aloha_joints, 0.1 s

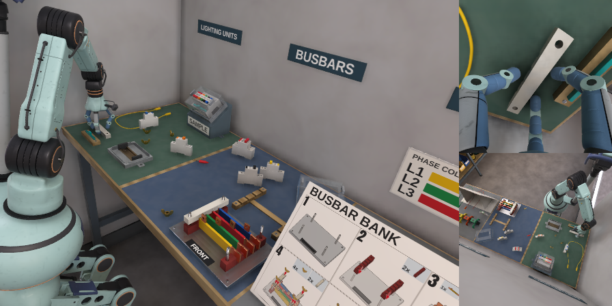R joints -51 15 110 -12 48 -121, 270 341 21, 0 0 -100, -100 1 0, 50, tips 0 -33 146, 29 17 147, -29 17 146. Torso joints 152. Base. Camera -172 -923 654, 61 61 -50, 74 -66 9
[-0.889, 0.267, 1.921, -0.211, 0.837, -2.114, 0.35, 0.000, -0.033, 0.146, 0.029, 0.017, 0.147, -0.029, 0.017, 0.146, 0.152, 0.000, 0.000, 0.000]

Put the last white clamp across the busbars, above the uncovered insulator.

[-0.889, 0.268, 1.923, -0.212, 0.835, -2.114, 0.30, 0.000, -0.028, 0.148, 0.023, 0.013, 0.146, -0.023, 0.014, 0.146, 0.152, 0.000, 0.000, 0.000]
